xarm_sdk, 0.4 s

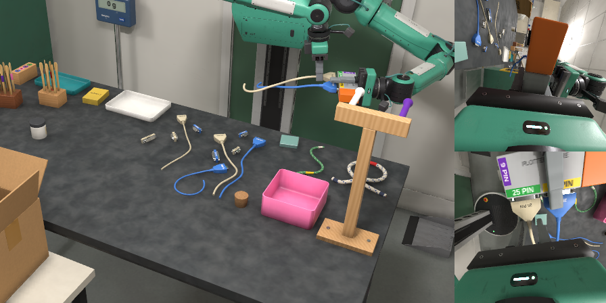R 469 208 244, -4 13 -99, 99 15 -2, 29. L 513 257 235, 18 -98 0, 0 0 100, 26. Camera 2146 279 1003, -82 -17 -54, -23 97 4
right.set_servo_cartesian([469.1, 208.0, 244.3, -178.8, -7.7, 98.6])
right.set_gripper_position(221)
left.set_servo_cartesian([512.7, 257.3, 234.8, 90.0, 0.1, 10.5])
left.set_gripper_position(199)

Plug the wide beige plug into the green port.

right.set_servo_cartesian([468.8, 207.5, 246.4, -178.9, -7.9, 98.7])
right.set_gripper_position(220)
left.set_servo_cartesian([512.5, 257.2, 235.8, 89.9, 0.0, 10.5])
left.set_gripper_position(7)
